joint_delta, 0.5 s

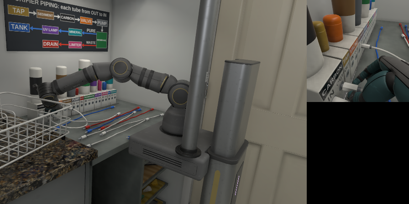R joints -21 68 25 52 105 -73 -8, 645 197 53, 66 6 -75, -6 -99 -14, 4, tips 10 29 103, 13 54 105, 5 38 53. Torso joints 580. Base. Camera -323 880 447, 49 -84 -26, -85 -52 9

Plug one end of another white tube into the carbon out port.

R511448492624472543568501t500499499i500499500m500500502 B500500500
